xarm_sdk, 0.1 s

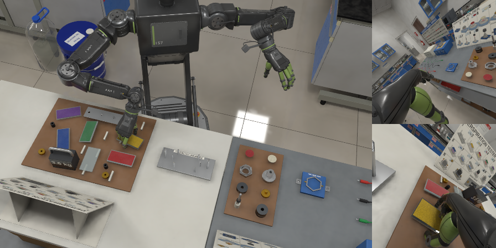R 463 -215 18, 1 0 -100, 83 -55 1, 42, tips 15 7 119, 15 86 119, 6 43 74, -10 40 66, -22 39 60. L 400 421 270, 22 13 -97, -83 -49 -26, 96, tips 15 12 123, 21 -106 124, 4 -106 125, -13 -107 122, -28 -104 102. Base. Camera 1397 -103 1510, -55 8 -83, 12 99 2
right.set_servo_cartesian([463.0, -214.6, 17.9, 179.6, 0.0, 56.4])
right.set_gripper_position(375)
right.move_thumb(15.3, 7.4, 118.6)
right.move_index(15.1, 86.3, 119.4)
right.move_middle(6.3, 43.2, 74.4)
right.move_ring(-10.1, 40.0, 66.3)
right.move_little(-21.7, 38.7, 59.6)
left.set_servo_cartesian([399.5, 421.5, 269.8, -165.1, 0.0, -59.4])
left.set_gripper_position(850)
left.move_thumb(15.0, 12.0, 123.1)
left.move_index(21.1, -105.7, 124.2)
left.move_middle(4.0, -106.2, 125.3)
left.move_ring(-12.5, -106.9, 121.5)
left.move_little(-28.1, -104.4, 102.2)
base.move(0.0, 0.0, 0.0)

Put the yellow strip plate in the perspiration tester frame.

right.set_servo_cartesian([463.3, -215.1, 16.0, 179.6, 0.0, 56.4])
right.set_gripper_position(313)
right.move_thumb(15.3, 12.4, 111.6)
right.move_index(15.1, 81.3, 112.4)
right.move_middle(6.3, 43.2, 74.5)
right.move_ring(-10.2, 40.1, 66.5)
right.move_little(-21.3, 38.6, 60.1)
left.set_servo_cartesian([399.6, 421.5, 269.8, -165.2, 0.0, -59.4])
base.move(0.0, 0.1, 0.0)
